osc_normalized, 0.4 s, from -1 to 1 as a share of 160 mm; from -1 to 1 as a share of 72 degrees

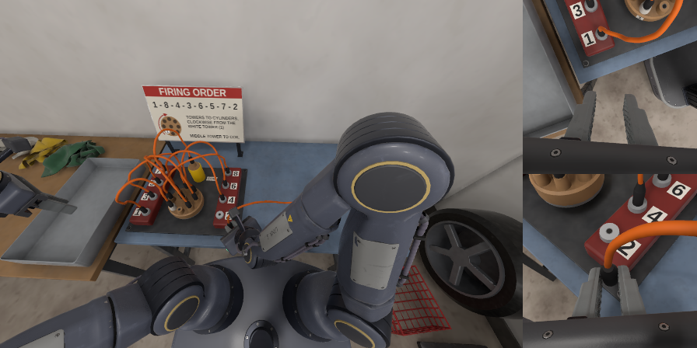R 258 120 113, 50 50 -71, 71 -71 0, 16. L 218 500 311, 19 -9 -98, -43 -90 0, 28. Base. Head 3 53. Camera 45 6 701, 60 3 -80, 5 -100 0

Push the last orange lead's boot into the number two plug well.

[0.273, 0.274, -0.036, -0.002, 0.002, 0.002, 1.00, 0.002, 0.000, 0.000, 0.000, 0.000, 0.000, 0.49, 0.000, 0.000, 0.000, 0.000, 0.000]
